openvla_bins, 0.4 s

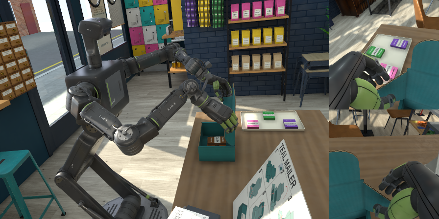R 256 58 1063, 43 64 64, 70 21 -68, 27, tips 16 27 124, 21 69 126, 4 69 125, -12 68 121, -27 70 109. L 299 -56 1308, 32 95 -3, -88 29 -38, 26, tips 16 -28 124, 21 -69 125, 4 -69 125, -12 -68 122, -27 -70 109. Base. Camera 1523, -12 -91 -40

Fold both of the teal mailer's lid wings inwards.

131 118 110 107 104 85 72 128 129 129 128 126 128 128 127 129 128 127 128 128 126 128 134 109 131 141 178 114 73 127 128 128 128 129 128 128 129 128 128 130 128 128 130 128 128 128 128
